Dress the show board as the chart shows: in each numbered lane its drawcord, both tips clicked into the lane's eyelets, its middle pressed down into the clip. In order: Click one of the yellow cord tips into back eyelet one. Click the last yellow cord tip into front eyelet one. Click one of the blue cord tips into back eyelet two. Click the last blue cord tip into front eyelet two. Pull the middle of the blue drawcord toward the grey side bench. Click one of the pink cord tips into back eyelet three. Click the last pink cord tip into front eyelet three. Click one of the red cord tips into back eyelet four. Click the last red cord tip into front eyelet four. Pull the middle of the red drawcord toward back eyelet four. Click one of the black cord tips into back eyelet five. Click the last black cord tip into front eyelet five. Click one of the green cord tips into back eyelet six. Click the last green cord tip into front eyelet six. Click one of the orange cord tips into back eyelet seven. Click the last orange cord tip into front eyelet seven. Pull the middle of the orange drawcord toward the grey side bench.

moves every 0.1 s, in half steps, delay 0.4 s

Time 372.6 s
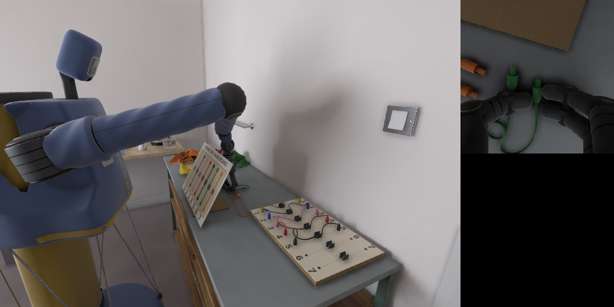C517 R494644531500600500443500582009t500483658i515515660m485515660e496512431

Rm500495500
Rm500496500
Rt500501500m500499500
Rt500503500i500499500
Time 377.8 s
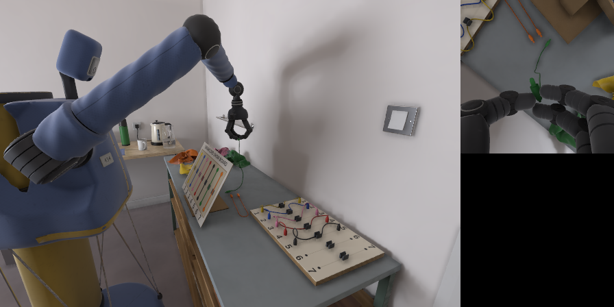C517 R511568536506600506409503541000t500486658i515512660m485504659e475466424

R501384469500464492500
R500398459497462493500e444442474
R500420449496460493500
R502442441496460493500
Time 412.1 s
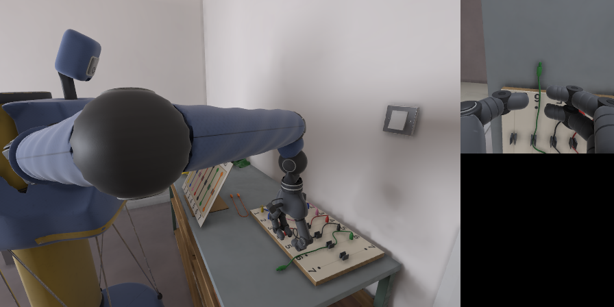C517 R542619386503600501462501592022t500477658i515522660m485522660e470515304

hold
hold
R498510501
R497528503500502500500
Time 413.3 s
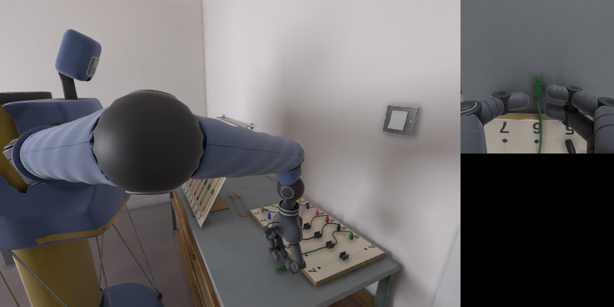C517 R540639386500600500465500594022t500477658i515522660m485522660e473516308

hold
hold
Rt500504500i500495500m500495500
hold
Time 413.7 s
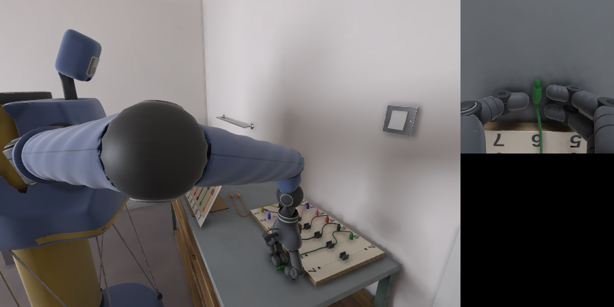C517 R540643386500600500466500594022t500477658i515522660m485521660e474519308

Rt500504500i500495500m500495500
Rt500503500i500495500m500495500
Rt500503500i500495500m500495500
Rt500503500i500495500m500495500
Rt500504500i500495500m500495500
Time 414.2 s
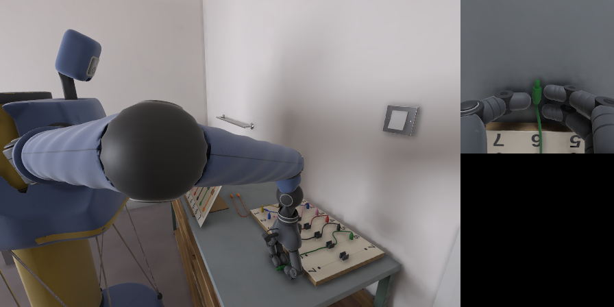C517 R540643386500600500466500594015t500480658i515518660m485517660e474519308

Rt500499500i500501500m500495500
Ri500501500m500495500
Rm500495500
Rm500495500
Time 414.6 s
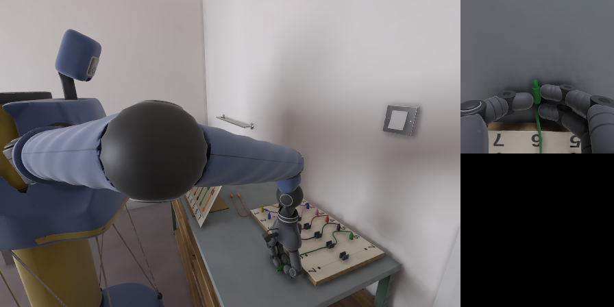C517 R540643386500600500466500594006t500483659i515513660m485512660e474519308

Rt500502499i500499499m500499499
Rt500505499i500497499m500499499
hold
R498492501m500499499
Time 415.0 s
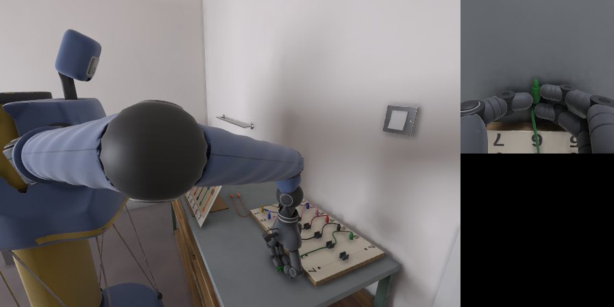C517 R540643386500600500466500594006t500482659i515513660m485507660e474519308

R498486501i500497499m500498499
R498478501
R498472501
R498466501
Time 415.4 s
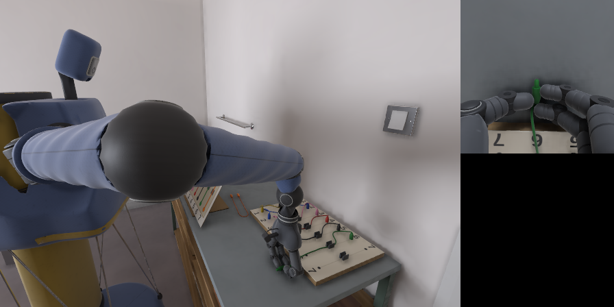C517 R540643386500600500466500594003t500484659i515513660m485506660e474519308

R498460501
R498458501
R500464502
R500476502e498488501
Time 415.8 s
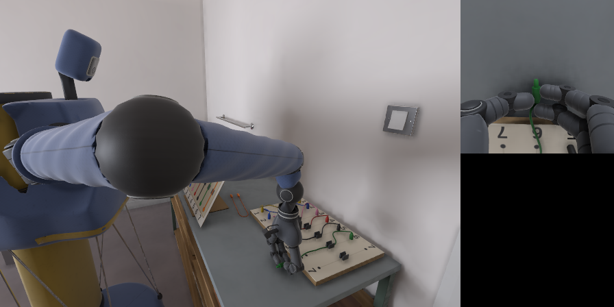C517 R540639386500600500466500594003t500484659i515513660m485506660e473517308

hold
hold
hold
hold
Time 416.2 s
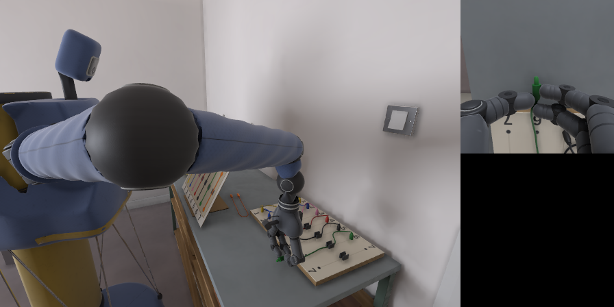C517 R540632386500600500466500594001t500484659i515512660m485505659e472514307

R498492508500492498500
R500488516501482494500
R502482525504470491500
R503478530507460489500
R506476536509450488500e490494489
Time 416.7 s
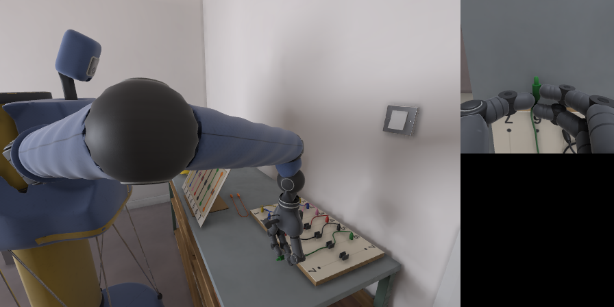C517 R540631386500600500466500594001t500484659i515512660m485505659e471513307

R508476543511444486500
R510480544514442485500
R513488542518442484500
R515494541522442485500e479522468
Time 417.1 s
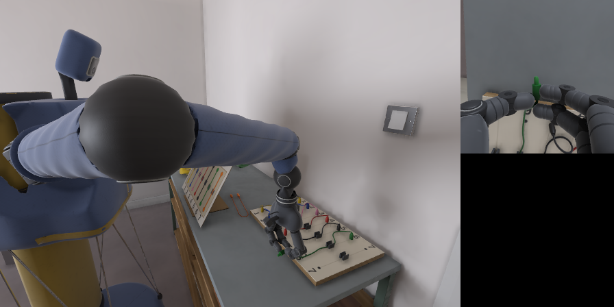C517 R541629390505600503448500585001t500484659i515512660m485505659e470512306

R517498539526442488500
R519498540527444490500
R520500538529446492500
R521502524528448494500
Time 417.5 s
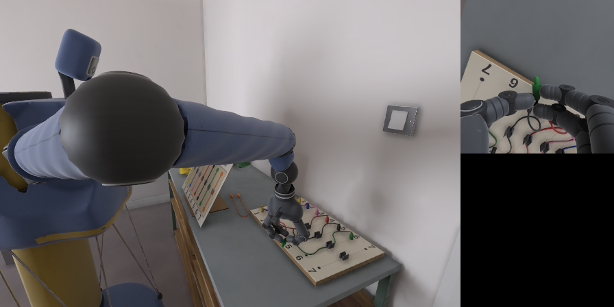C517 R544625399511598516418500557001t500484659i515512660m485505659e468512303

R523504506530450497500e505528497
R524510485531452499500
R527514472530454503500
R526514467526458504500
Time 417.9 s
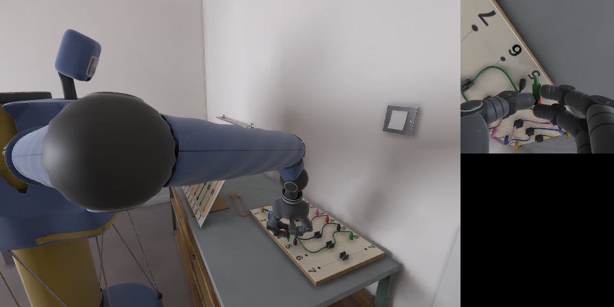C517 R548625408507592537402500519001t500484659i515512660m485505659e466517300

R523510475521464505500
R516508483516474504500
R511504490512484503500
R503502495506492501500
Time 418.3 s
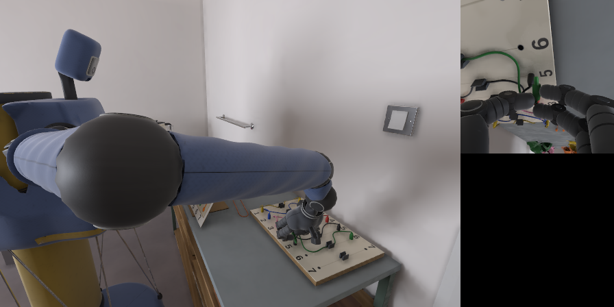C517 R553627406490583555401500483001t500485659i515512660m485505659e468522301

R499498498
hold
hold
hold
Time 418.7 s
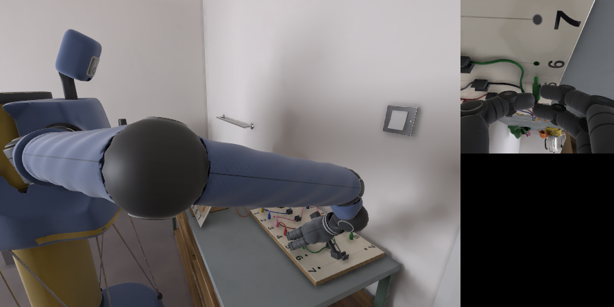C517 R557630402476575562407500463001t500485659i515512660m485505659e474524307

hold
R498500501505500503500
R498502500509500504500
R499504498513500505500
R499504498513500505500
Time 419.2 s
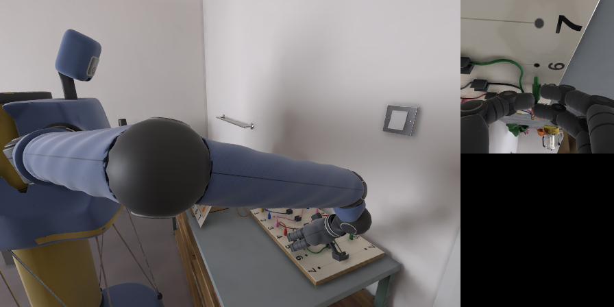C517 R557630402475574562407500462001t500485659i515512660m485505659e475524308

R499508494511500505500
R499506494510500502500
R501508494
R501508494
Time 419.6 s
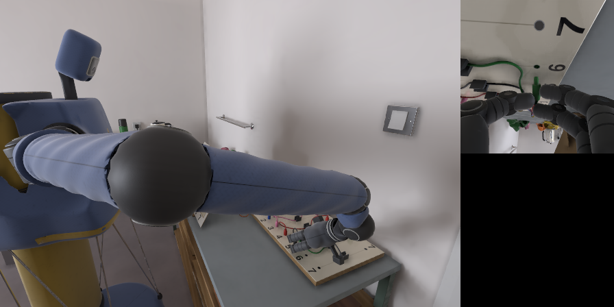C517 R557630402473570566407500462001t500485659i515512660m485505659e475527307

R500502498502500500500
hold
hold
hold
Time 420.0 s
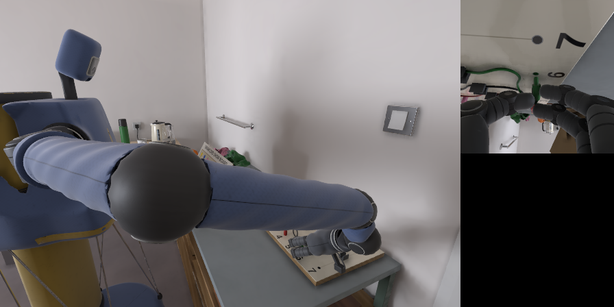C517 R557632400471565571407500462001t500485659i515512660m485505659e475531306

R496496501
R493496503
R496498501
R498500500
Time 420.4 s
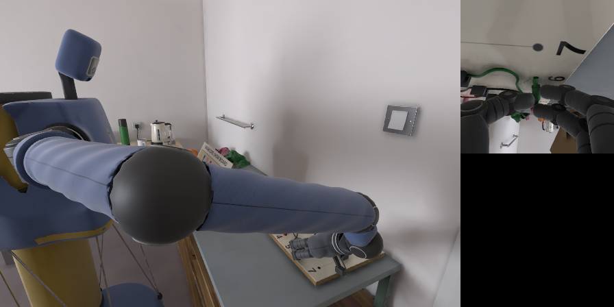C517 R557633399471564571407500462001t500485659i515512660m485505659e475532307

hold
R498500500
hold
hold
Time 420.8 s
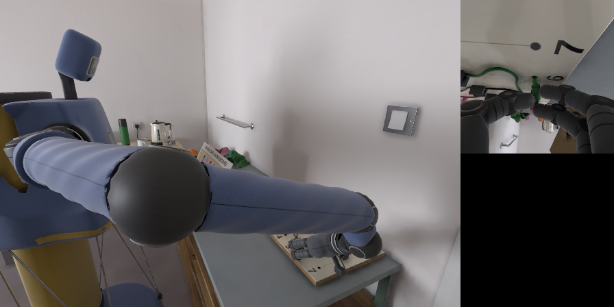C517 R557633399471564571407500462001t500485659i515512660m485505659e475532306

hold
hold
hold
R500496498
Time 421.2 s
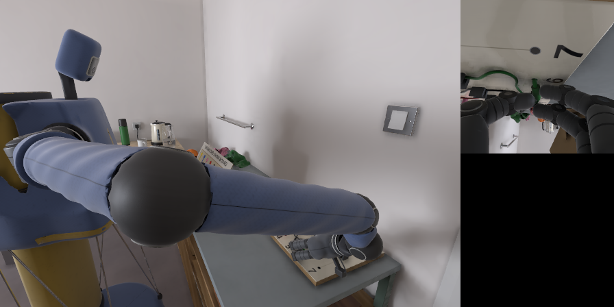C517 R557634399471564571407500462001t500485659i515512660m485505659e475532306

R503496495
R504496493
R504498493
R504498491
R504496491t500503499i500497499m500499500
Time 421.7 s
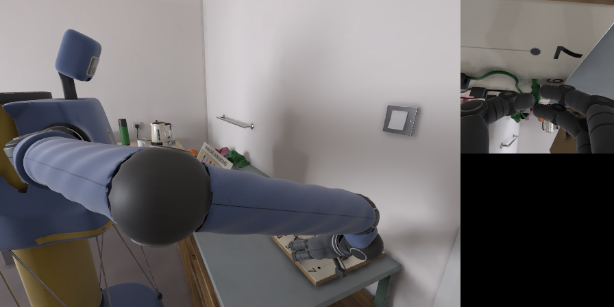C517 R557634399471564571407500462001t500485659i515512660m485505659e475532306

R505498489
R507500489
R507500487i500496498
R507502487496502499500
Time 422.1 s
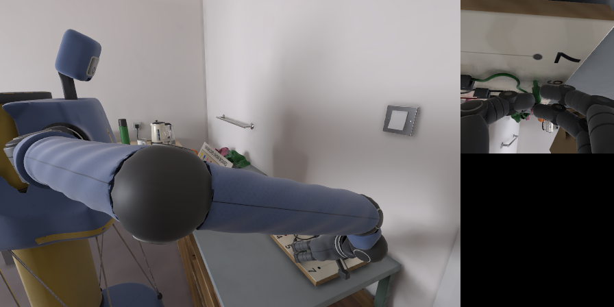C517 R559633397471564571408500462001t500485659i515512661m485505659e475531307

R502506490490502498500m500499500
R499510498485500494500
R496514501481500493500
R496516501481500493500
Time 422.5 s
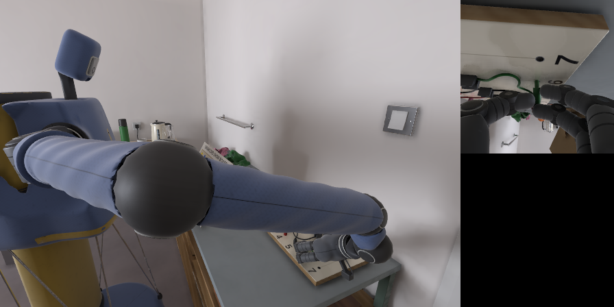C517 R560632395471564571408500462000t500485659i515513661m485504658e476531308

R496518501481500493500
R496522499481500493500
R497524497484500496500e509502513
R497528497490500498500e508514508
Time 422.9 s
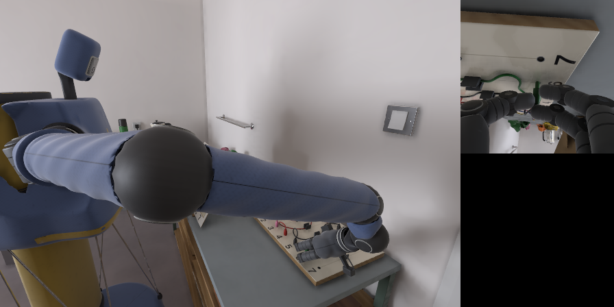C517 R561632394474572564407501462000t500485659i515511660m485501656e476526309

R495530497494500499500e504520499
R491532496496502501500
R489532495
hold
